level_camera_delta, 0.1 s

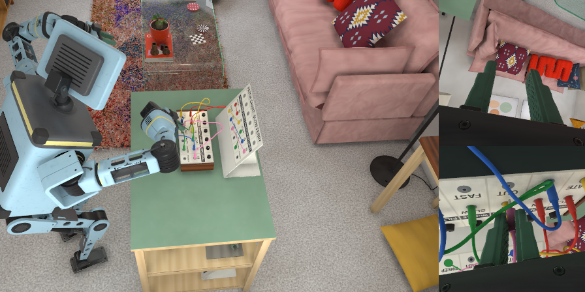R -48 1501 1198, 62 74 26, -38 -1 92, 10. L -388 1283 1511, 74 58 33, -41 0 91, 34. Base. Camera 2350, 7 81 59, 100 -8 0

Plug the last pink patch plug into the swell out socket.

R497506500500500500491 L500500500 B500500500
